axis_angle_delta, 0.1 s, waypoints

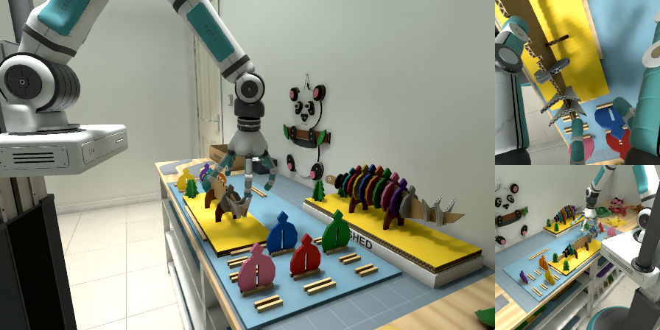R 519 35 159, -3 14 -99, 52 -84 -14, 121, tips 0 -90 147, 112 -36 130, 34 47 147, -34 47 147, -109 -35 132. Base. Camera 435 -670 371, 12 97 -22, 99 -13 -1

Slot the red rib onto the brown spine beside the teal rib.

position: 1.7 -3.7 -0.2; rotation: -0.54 -0.14 -0.83 3.1; gripper: 10.3; thumb: 0.0 0.0 0.0; index: 0.1 0.0 -0.1; middle: -0.9 -1.3 0.0; ring: 0.9 -1.2 0.0; little: -0.4 -0.2 -0.4
base: 0.0 0.0 0.0
